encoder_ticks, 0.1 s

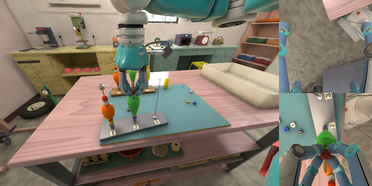R joints 66 47 -66 120 79 -92 -26, 364 -156 183, 0 0 -100, -34 94 0, 15, tips 0 -14 123, 14 0 124, 0 15 124, -15 0 124. L joints 89 60 -59 91 -78 107 -37, 476 258 403, 0 0 -100, 0 -100 0, 126, tips 0 73 123, 73 0 123, 0 -73 123, -73 0 123. Torso joints 584. Base. Head -32 34. Camera 152 -46 337, 70 -43 -57, -52 -85 0
2796,2588,1294,3412,2942,1000,1747,15,0,-14,123,14,0,124,0,15,124,-15,0,124,3059,2730,1379,3083,1156,3267,1626,126,0,73,123,73,0,123,0,-73,123,-73,0,123,584,0,0,2048,1689,2440

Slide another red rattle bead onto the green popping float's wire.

2836,2598,1322,3416,3000,969,1707,23,0,-19,123,19,0,124,0,20,124,-20,0,124,3059,2730,1379,3083,1155,3267,1626,126,0,73,123,73,0,123,0,-73,123,-73,0,123,585,0,0,2048,1690,2440
